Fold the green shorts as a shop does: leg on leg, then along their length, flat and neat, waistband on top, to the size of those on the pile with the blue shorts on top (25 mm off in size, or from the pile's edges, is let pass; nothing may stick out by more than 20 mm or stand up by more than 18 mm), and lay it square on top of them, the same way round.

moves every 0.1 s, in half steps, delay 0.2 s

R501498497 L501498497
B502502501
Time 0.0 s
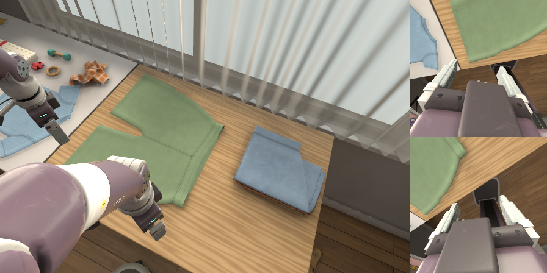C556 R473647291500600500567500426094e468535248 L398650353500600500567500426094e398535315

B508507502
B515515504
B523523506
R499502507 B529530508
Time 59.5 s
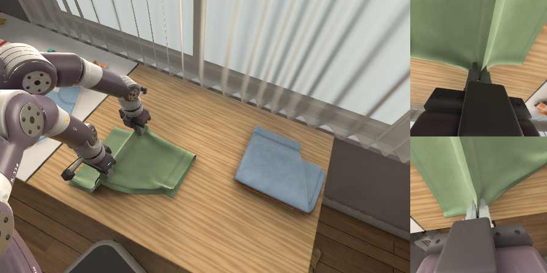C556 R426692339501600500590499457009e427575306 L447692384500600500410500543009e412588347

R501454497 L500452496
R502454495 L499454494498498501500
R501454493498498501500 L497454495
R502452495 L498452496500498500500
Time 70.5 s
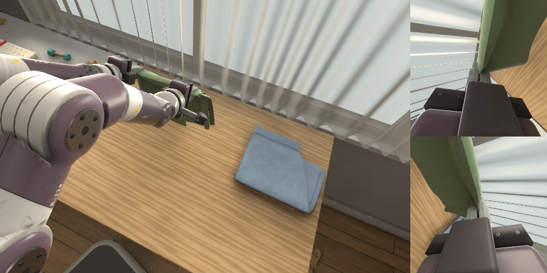C556 R497635385536551578521414546008e458557295 L453636406536552578478586453008e389571319

R512496510509500495500e507520505 L512494510511500495500e510518506
R511496508509500495500e505518506 L511496508509500495500
R510496506507500496500e505516506 L508496507508500498500
R508498503505500497500e504514504 L507496505508500498500
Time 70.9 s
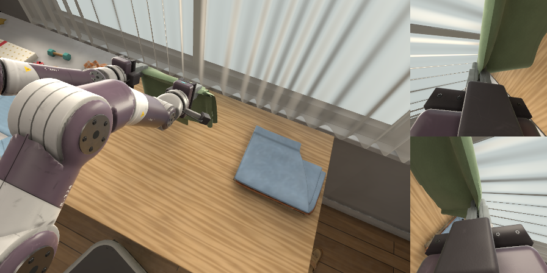C556 R501635389538543582518410539008e459561296 L456635410538544582482590461008e391575320

R508496503506500499500e505514502 L508498503505500497500
R507496501506500499500 L507496501505500497500e509504504
R506496499504500498500 L504496500e510498506
R506498499 L504496500e509500504
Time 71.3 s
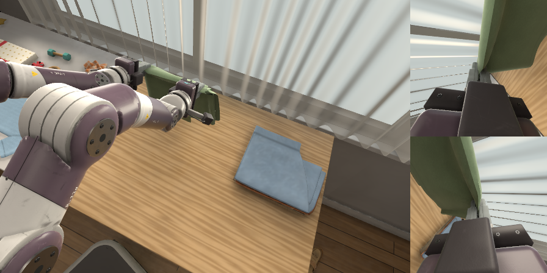C556 R503635390538540583517408536008e461563297 L458636411538540583483592464008e392578321

R505498497502500499500 L504498498502500499500e507502505
R504496498504500498500e502504499 L504496498e510496506
R503496496e500508500 L503494496e510494506
Le507496505
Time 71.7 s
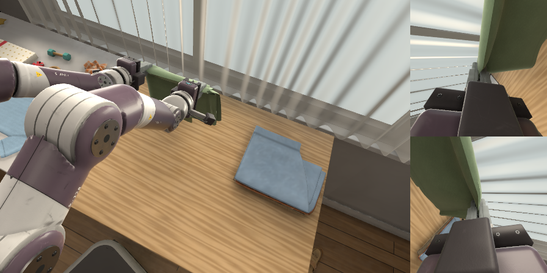C556 R504635390539539584516408535008e462564297 L459636411538539584483592465008e394577322

L499496498502500499500
L499496498
hold
hold
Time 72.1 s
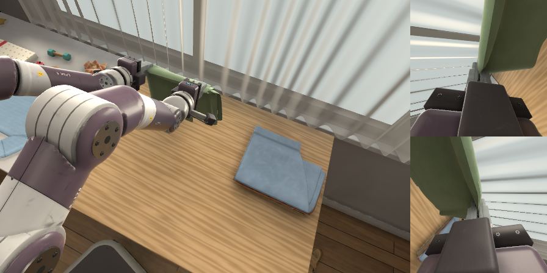C556 R505635390539538584516407534008e462564297 L460635411539538584484592465008e395576323

hold
L498496496
hold
L498496496
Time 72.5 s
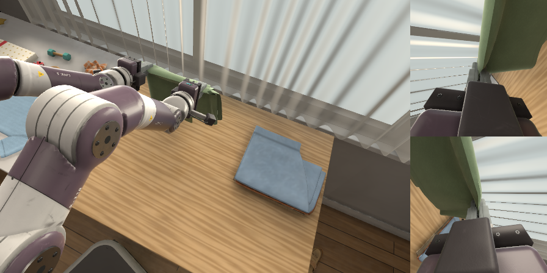C556 R505635390539538584516407534008e462564297 L460635411539538584484592466008e395576323

L498496496
hold
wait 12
B501497501
B502490503
